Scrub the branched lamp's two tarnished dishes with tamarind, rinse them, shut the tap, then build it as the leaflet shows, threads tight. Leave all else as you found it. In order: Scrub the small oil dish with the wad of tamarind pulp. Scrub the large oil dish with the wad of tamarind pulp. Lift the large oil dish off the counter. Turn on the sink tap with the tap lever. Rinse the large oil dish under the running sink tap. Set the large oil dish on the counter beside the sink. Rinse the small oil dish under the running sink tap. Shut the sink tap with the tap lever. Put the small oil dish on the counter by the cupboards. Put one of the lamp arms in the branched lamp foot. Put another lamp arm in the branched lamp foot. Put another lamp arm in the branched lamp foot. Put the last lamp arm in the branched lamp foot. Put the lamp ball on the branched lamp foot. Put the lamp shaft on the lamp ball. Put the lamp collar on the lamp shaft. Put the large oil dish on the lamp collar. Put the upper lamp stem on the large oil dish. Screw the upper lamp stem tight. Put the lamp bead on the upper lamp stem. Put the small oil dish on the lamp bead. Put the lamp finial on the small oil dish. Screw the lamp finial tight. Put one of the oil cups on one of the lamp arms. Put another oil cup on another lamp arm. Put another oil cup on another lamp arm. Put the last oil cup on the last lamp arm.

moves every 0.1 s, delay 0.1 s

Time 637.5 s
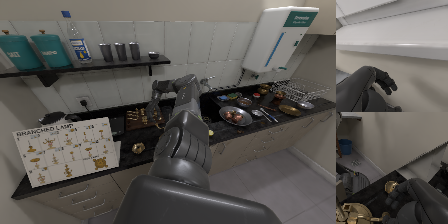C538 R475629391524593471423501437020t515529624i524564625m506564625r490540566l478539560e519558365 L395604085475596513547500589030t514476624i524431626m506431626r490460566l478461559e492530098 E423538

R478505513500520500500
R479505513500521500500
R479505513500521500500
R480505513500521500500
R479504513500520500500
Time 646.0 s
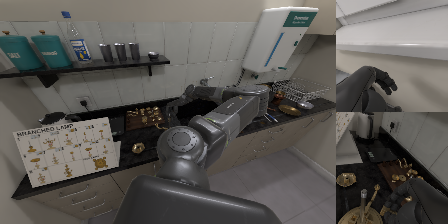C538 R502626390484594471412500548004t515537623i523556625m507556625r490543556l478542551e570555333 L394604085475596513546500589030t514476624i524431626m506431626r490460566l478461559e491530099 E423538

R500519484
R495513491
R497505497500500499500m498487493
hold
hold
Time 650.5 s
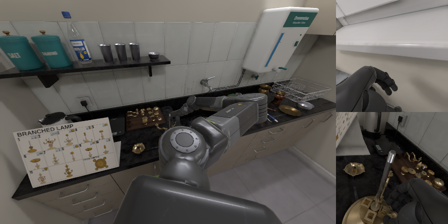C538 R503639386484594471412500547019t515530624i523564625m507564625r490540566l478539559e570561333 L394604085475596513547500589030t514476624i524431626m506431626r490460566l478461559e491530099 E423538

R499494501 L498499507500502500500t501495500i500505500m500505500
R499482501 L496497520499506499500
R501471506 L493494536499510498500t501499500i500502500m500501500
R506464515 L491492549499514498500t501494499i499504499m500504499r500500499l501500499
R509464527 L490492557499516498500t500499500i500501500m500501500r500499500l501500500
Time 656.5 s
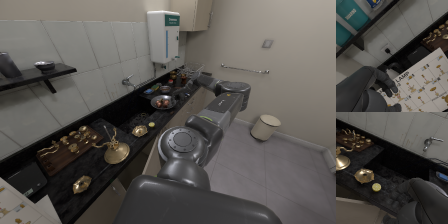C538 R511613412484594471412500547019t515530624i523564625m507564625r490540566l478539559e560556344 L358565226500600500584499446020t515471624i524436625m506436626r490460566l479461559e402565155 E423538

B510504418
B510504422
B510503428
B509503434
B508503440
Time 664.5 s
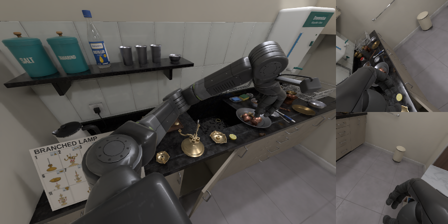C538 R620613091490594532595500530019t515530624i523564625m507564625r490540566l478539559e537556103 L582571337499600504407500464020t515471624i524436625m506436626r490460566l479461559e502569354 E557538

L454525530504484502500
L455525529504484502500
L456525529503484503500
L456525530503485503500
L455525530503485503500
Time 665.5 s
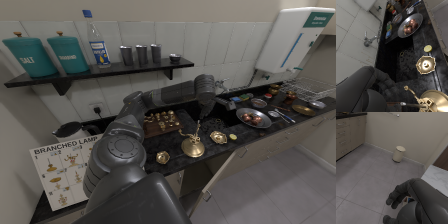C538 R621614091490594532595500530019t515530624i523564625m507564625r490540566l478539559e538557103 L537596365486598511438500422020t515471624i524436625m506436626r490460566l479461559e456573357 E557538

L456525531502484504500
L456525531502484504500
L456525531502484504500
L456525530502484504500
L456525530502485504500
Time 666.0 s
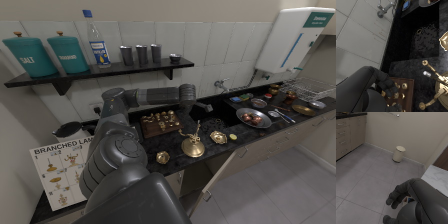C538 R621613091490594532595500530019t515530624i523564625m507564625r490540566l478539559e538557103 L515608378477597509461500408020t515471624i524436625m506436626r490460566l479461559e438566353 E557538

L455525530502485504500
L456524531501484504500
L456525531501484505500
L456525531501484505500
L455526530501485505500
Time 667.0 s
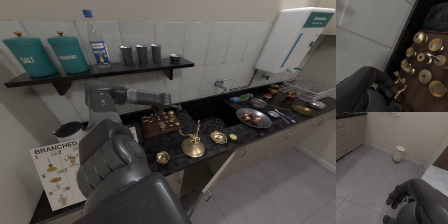C538 R621613091490594532595500530019t515530624i523564625m507564625r490540566l478539559e539557103 L471632406461592494514500401020t515471624i524436625m506436626r490460566l479461559e429557348 E557538

L457524530500485504500
L459524529499485504500
L466519524499488503500
L475514517500491503500
L487507509
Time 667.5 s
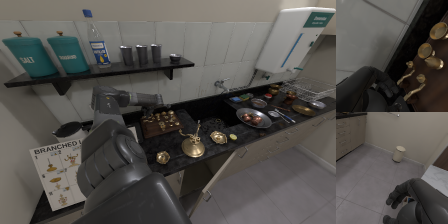C538 R621613091490594532595500530019t515530624i523564625m507564625r490540566l478539559e539557103 L452642418458589484535499406020t515471624i524436625m506436626r490460566l479461559e433564350 E557538

L496502504500498501500
L501499501
hold
hold
hold
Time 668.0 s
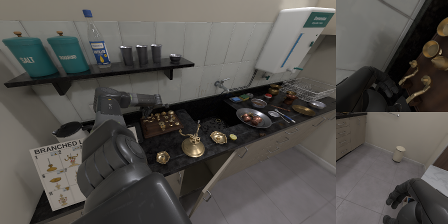C538 R621613091490594532595500530019t515530624i523564625m507564625r490540566l478539559e539557103 L451643419458589483537500407020t515471624i524436625m506436626r490460566l479461559e433565350 E557538

hold
hold
hold
L501508500
L500517500500501500500
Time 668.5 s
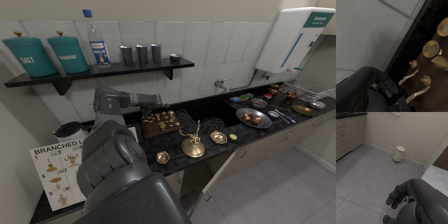C538 R621613091490594532595500530019t515530624i523564625m507564625r490540566l478539559e539557103 L451644419458589483537500407020t515471624i524436625m506436626r490460566l479461559e433565350 E557538

L500524500
L500523501
L501522501
L501519501501501501500
L501512500
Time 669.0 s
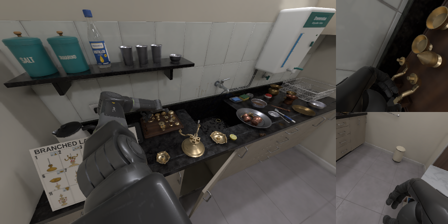C538 R621613091490594532595500530019t515530624i523564625m507564625r490540566l478539559e539557103 L451655418458589484536500407020t515471624i524436625m506436626r490460566l479461559e436572351 E557538

hold
hold
Lt500497500i500502500m500503500
Lt500495500i500504500m500505500
L501500501i500504500m500505500
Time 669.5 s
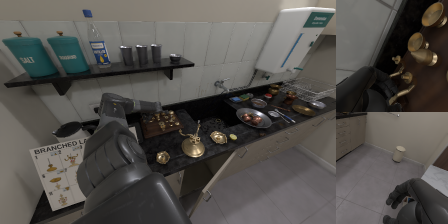C538 R621613091490594532595500530019t515530624i523564625m507564625r490540566l478539559e539557103 L450656418457589485535501406015t515469624i524438625m506438626r490460566l479461559e436572351 E557538

Lt500498500i500504500m500506500
Lt500501500i500505500m500506500
Lm500501499
Li500505500
Li500505500
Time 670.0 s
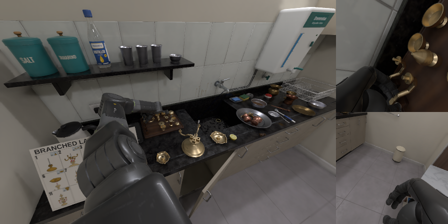C538 R621613091490594532595500530019t515530624i523564625m507564625r490540566l478539559e539557103 L451656418457589485535501406012t515469625i524444626m506441626r490460566l479461559e436572351 E557538

Lt500494499i499502499m500504499
Lt501484495i498505497m500509497r500500497l500500498
Lt502476491i498509495m499513494
Lt503475490i498511495m499515493r500500497l500500497
Li498512495r500500497
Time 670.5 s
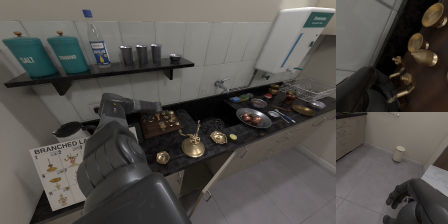C538 R621613091490594532595500530019t515530624i523564625m507564625r490540566l478539559e538557103 L451656419457589485535501406004t514463623i524445625m506441626r490460564l479461557e436572351 E557538

Lt503480492r500500497l501500498
Lm499515492r500500497l501499498
Lr500500497l500499498
hold
Lt503480492r500499497l500500498
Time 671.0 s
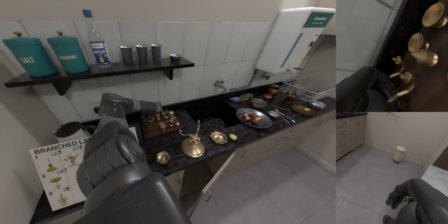C538 R621613091490594532595500530019t515530624i523564625m507564625r490540566l478539559e539557103 L450656419457589485535501406004t515463623i524445625m507442626r491460559l479460554e436572351 E557538

L501498500500500499500
L500493500500500497500l500499498
L500484500501500496500
L500475500502500496500r499499499l500499499
L503469497501501497500
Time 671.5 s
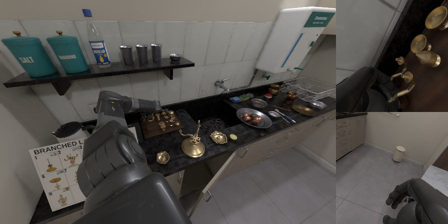C538 R621613091490594531595500530019t515530624i523564625m507564625r490540566l478539559e539556103 L451651418461591486535500406004t516463623i524445625m507444625r490459557l478459552e434567350 E557538

L508471492500505499500i497513495m499512495r499499499
L517476485500510500500
L526484478500515500500
L531490472500519499500
L533492469500520499500
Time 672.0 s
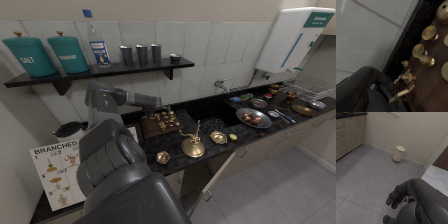C538 R621613091490594532595500530019t515530624i523564625m507564625r490540566l478539559e539557103 L459641410460592494517501401003t516463623i525446625m508444625r490458556l478458552e429556348 E557538

L533492468500520500500
L533492469499520500500e493489495
L533492470499521499500e493492495
L533492471500521499500
L532492472500520499500
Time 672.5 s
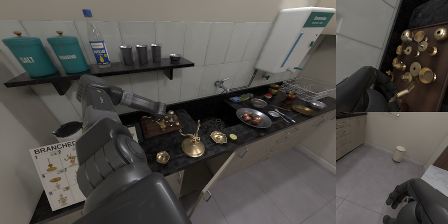C538 R621613091490594532595500530019t515530624i523564625m507564625r490540566l478539559e539557103 L475637396461592508482501402003t516463623i525446625m508444625r490458556l478458552e426551346 E557538

L532493473499520499500
L531492475499520499500
L531492476500520500500
L530492477500520500500
L530492478499520499500
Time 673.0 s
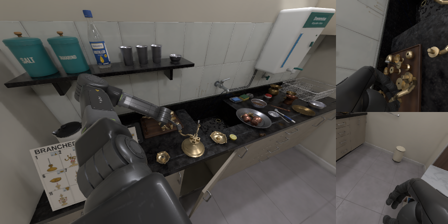C538 R621614091490594532595500530019t515530624i523564625m507564625r490540566l478539559e539557103 L490634384466592521451501413003t516463623i525446625m508444625r490458556l478458552e426551346 E557538

L530492480499521499500t503479491i496513494m498511494r500499499l500500499
L529492481500521499500
L528492482500521499500
L527492483499520499500
L527493484499520500500
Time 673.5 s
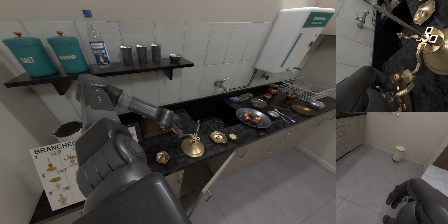C538 R621614091490594532595500530019t515530624i523564625m507564625r490540566l478539559e539557103 L504630374476592530424502435003t516464623i524446625m507445625r490457555l478458551e426551346 E557538

L526493484499520500500
L524493484500521499500
L522493485499520499500m499509496
L521494485499520499500
L520495486499520499500
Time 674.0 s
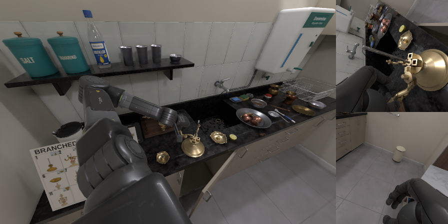C538 R621614091490594532595500530019t515530624i523564625m507564625r490540566l478539559e538557103 L516627367488593536407501465003t516464623i524446625m506444625r490457555l478458551e427552347 E557538

L519495487499521499500
L517496487499521500500
L516495487499520500500
L514496487499520500500
L514496488499520500500
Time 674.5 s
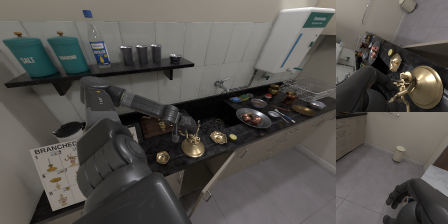C538 R621614091490594532595500530019t515530624i523564625m507564625r490540566l478539559e538557103 L525624360501593537400501498003t516464623i524446625m506444625r490457555l478458551e427553347 E557538

L514497488499521500500
L514497488499520500500
L513497489499520500500
L513501493499518500500
L513510500499515500500
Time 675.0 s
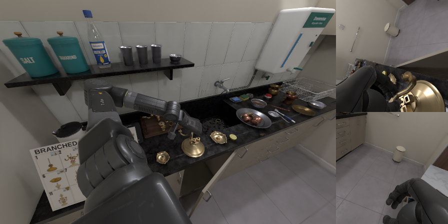C538 R621614091490594532595500530019t515530624i523564625m507564625r490540566l478539559e538557103 L532623354513593534405501531003t516464623i524446625m506444625r490457555l478458551e429557349 E557538

L513518508500510500500
L510522513500505500500
L506518512
L502509508
hold
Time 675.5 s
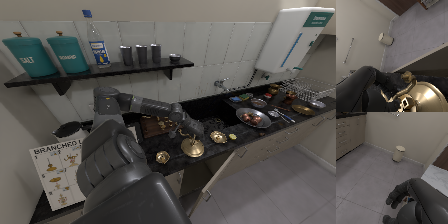C538 R621614091490594532595500530019t515530624i523564625m507564625r490540566l478539559e538557103 L536631357516593532408502540003t516464623i524446625m506444625r490457555l478458551e433565350 E557538

Lt502479492i496514494
hold
L501500501
L501501501
L501502501501501501500
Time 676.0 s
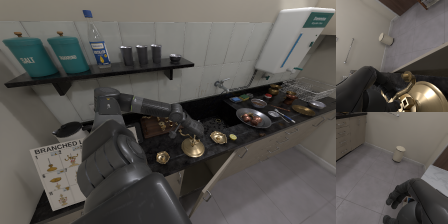C538 R621614091490594532595500530019t515530624i523564625m507564625r490540566l478539559e538557103 L536631357516593533408502540004t516464624i521445625m506445625r490457555l478458551e433565350 E557538

L500502501502501501500
L500502501502501501500t501478491i499514493m500507496
L500502501
L501503501501501501500
L501503501502501501500
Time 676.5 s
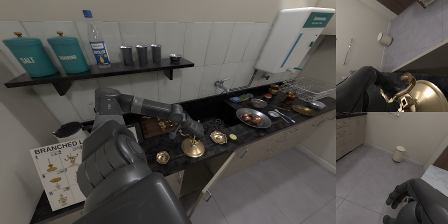C538 R621614091490594532595500530019t515530624i523564625m507564625r490540566l478539559e538557103 L536632358515593535409499541004t514464623i521446624m507444625r490457555l478458551e434566351 E557538

hold
L500502500501501500500
L500502501501502501500
L500503501502502501500
L501502501
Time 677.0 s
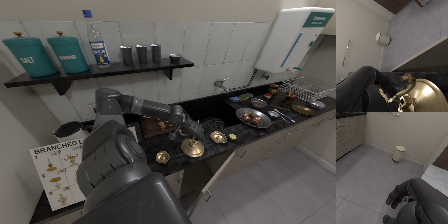C538 R621614091490594532595500530019t515530624i523564625m507564625r490540566l478539559e538557103 L536634358515592537410497543004t514464623i521446624m507444625r490457555l478458551e434567351 E557538

L500503501501501501500
L500502501501501501500
L500502501
L501502501
L501502501
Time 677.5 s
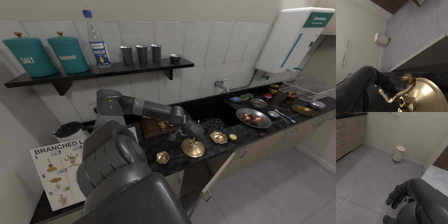C538 R621614091490594532595500530019t515530624i523564625m507564625r490540566l478539559e538557103 L536635357514591539411495544004t514464623i521446624m507444625r490457555l478458551e434568351 E557538

L501502501
L500502501
L500502501
L500503502
L501504502
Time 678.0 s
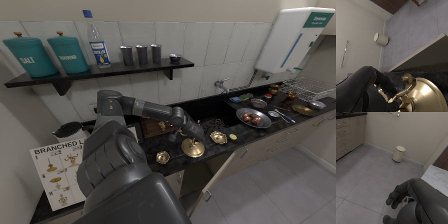C538 R621614091490594532595500530019t515530624i523564625m507564625r490540566l478539559e538557103 L536636358514591539411495544004t514464623i521446624m507444625r490457555l478458551e435568351 E557538

L501505501
L501505501
L501506501
L501506501
L500506501
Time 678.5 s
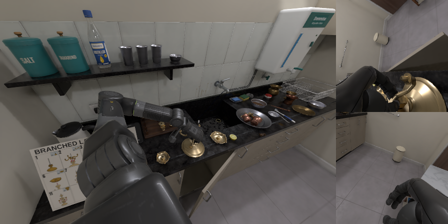C538 R621614091490594532595500530019t515530624i523564625m507564625r490540566l478539559e538557103 L536639358514591539410495544004t514464623i521446624m507444625r490457555l478458551e435570351 E557538

L500505501
L500504501
Li499513494m499507497
L501500501
hold
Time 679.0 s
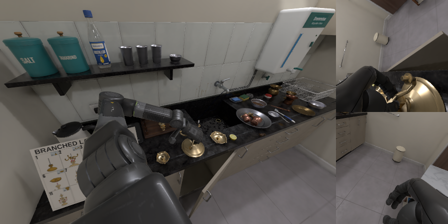C538 R621614091490594532595500530019t515530624i523564625m507564625r490540566l478539559e539557103 L536640358514591539410495544004t514464623i522446624m507444625r490457555l478458551e435570351 E557538

L501500501
hold
hold
hold
Lt502486495i499508497m499504499
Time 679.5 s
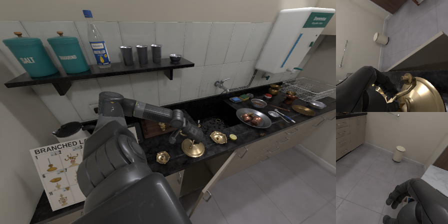C538 R621614091490594532595500530019t515530624i523564625m507564625r490540566l478539559e539557103 L536640358514591539410495544004t514464623i522446624m507444625r490457555l478458551e435570351 E557538

Lt500498500i500501500m500501500
Lt500501500i500499500m500499500
Lt500501500i500499500m500498500
Lt500501500i500498500m500497500
Lt500502499i500498499m500497500
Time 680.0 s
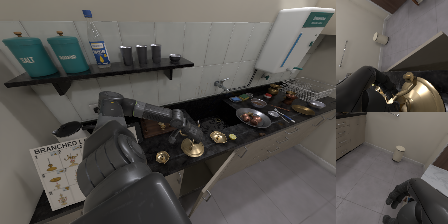C538 R621614091490594532595500530019t515530624i523564625m507564625r490540566l478539559e538557103 L536640358514591539411495544008t515467624i523443625m506443625r490457555l478458551e435570351 E557538

Lt500505500i500494500m500492501r500501502l500501502
Lt500506500i500494500m500492500r500501504l500501503
Lt500503501i501495501r500502507l501502506
Lm500499500r500500505l501500504
Lt500499500i501499500r500500503l500500502
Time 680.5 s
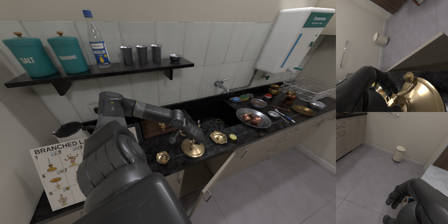C538 R621614091490594532595500530019t515530624i523564625m507564625r490540566l478539559e538557103 L536640358514591539411495544021t515472624i524437625m506435625r490459562l478460556e435570351 E557538

Li500499500r500500502l500500502
Lr500500502
Lr500500502
Lr500500502l501500501
L500499501l501500501
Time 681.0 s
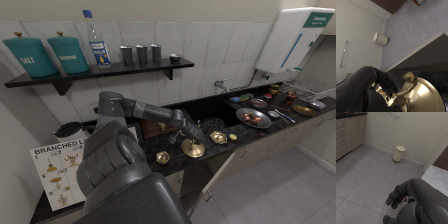C538 R621614091490594532595500530019t515530624i523564625m507564625r490540566l478539559e538557103 L536640358514591539411495544020t515471624i524436625m506435625r490459565l478460558e435570351 E557538

L500489500
L499477499r500501501l500501501
L494467496500497499500
L486466493500494499500
L479477500500488499500
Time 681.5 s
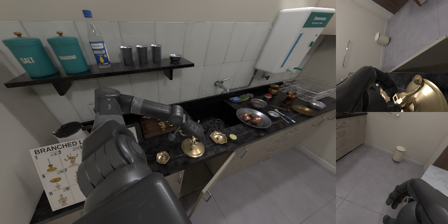C538 R621614091490594532595500530019t515530624i523564625m507564625r490540566l478539559e538557103 L533629356514591539409496541020t515471624i524436625m506435625r490460566l478461559e431562350 E557538

L475491513500483499500
L474501524499480499500
L474504527499479499500
L474504528500479499500
L474504527500479499500
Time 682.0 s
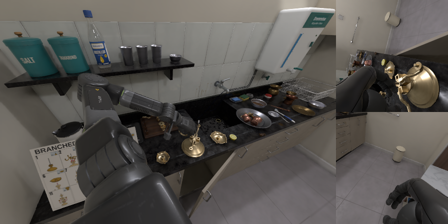C538 R621614091490594532595500530019t515530624i523564625m507564625r490540566l478539559e539557103 L520628365502591542401498511020t515471624i524436625m506435625r490460566l478461559e426548346 E557538

L474503527501479499500
L474503526501479499500
L474503526501479499500
L474504527500478499500
L475504526500479499500
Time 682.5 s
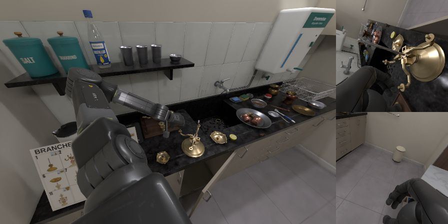C538 R621614091490594532595500530019t515530624i523564625m507564625r490540566l478539559e539557103 L507629377490591541403500475020t515471624i524436625m506435625r490460566l478461559e423544343 E557538

L475505526501479499500
L475504526501479499500
L475505526501479499500
L475504526501479499500
L475505526502479500500
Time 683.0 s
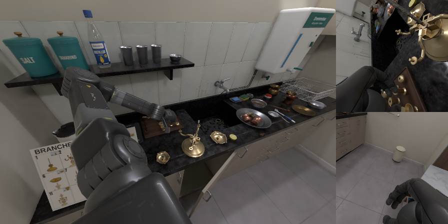C538 R621614091490594532595500530019t515530624i523564625m507564625r490540566l478539559e539557103 L493631389478591536418502443020t515471624i524436625m506435625r490460566l478461559e421544341 E557538

L476505526502479500500
L476506525501479500500
L475506525501479500500
L475506525501479500500
L476506526502479500500
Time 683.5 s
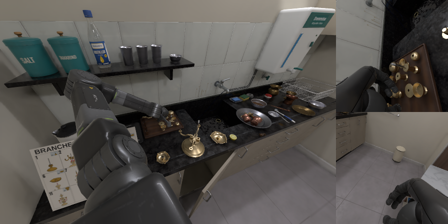C538 R621614091490594532595500530019t515530624i523564625m507564625r490540566l478539559e539557103 L480634400467590528443504418020t515471624i524436625m506435625r490460566l478461559e422547343 E557538

L476505526502479500500
L476506526502479500500
L476506525501479500500
L476506525501479500500
L476506525501479501500
